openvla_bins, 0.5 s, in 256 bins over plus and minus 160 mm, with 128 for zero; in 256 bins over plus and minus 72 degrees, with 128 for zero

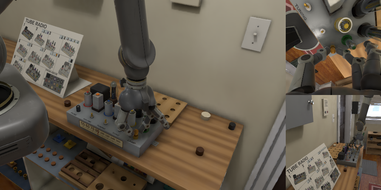R -23 117 806, -2 84 55, 88 -24 41, 16, tips 0 -21 175, 30 100 174, 0 18 177, -30 104 173. Base. Camera 610, 7 -85 -52

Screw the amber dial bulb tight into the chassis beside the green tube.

128 128 128 128 125 127 25 128 128 128 128 147 115 128 126 128 128 144 116 128 128 128
